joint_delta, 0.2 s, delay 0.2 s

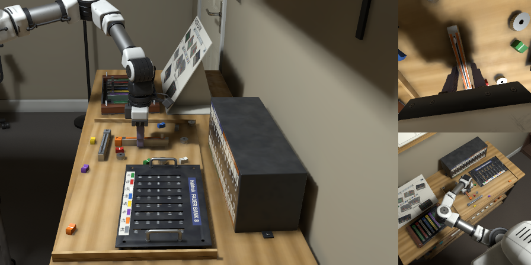R joints -39 102 108 104 82 70 -66, 728 -80 827, -1 0 -100, 8 -100 -1, 30. Torso joints 626. Base. Camera 874 -1287 1462, 2 89 -45, 100 0 5

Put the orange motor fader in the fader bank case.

R500500500500501500505470
